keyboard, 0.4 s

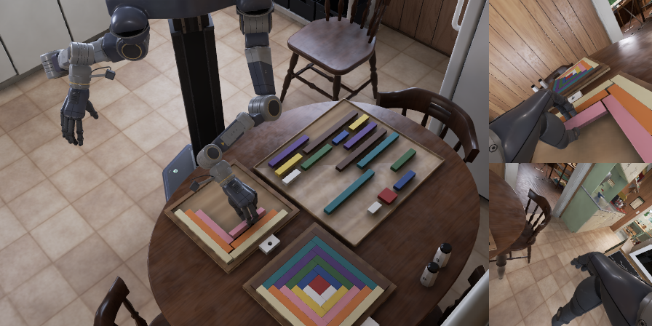R -556 1170 1152, 0 100 0, -28 0 -96, 96, tips 15 -12 123, 21 106 124, 4 106 125, -13 107 122, -28 104 102. L -59 1399 944, 23 93 -27, -66 36 66, 20, tips 14 -28 124, 24 -63 125, 6 -64 125, -10 -42 56, -22 -42 51. Base. Camera 1434, -4 76 65, 100 5 0

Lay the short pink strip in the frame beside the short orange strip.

L> f1 z8 thumb 0 6 1 index 0 -6 1 middle 0 -5 1 ring 0 0 1
